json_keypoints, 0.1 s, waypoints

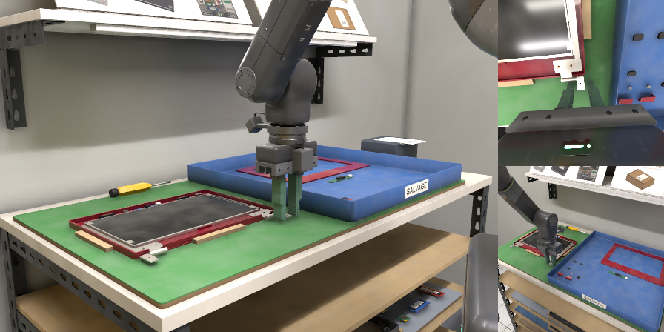R 461 -224 823, 0 0 -100, -34 -94 0, 26. Base. Camera 179 532 1064, 42 -89 -20, -91 -42 0
{"arm": {"points": [461.3, -224.4, 943.2, 469.0, -202.6, 823.2, 453.1, -246.1, 823.2]}, "base": [0.0, 0.0, 0.000]}

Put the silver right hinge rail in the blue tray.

{"arm": {"points": [460.6, -223.7, 943.9, 464.8, -213.3, 824.0, 457.3, -234.1, 823.9]}, "base": [-0.4, -0.3, 0.000]}
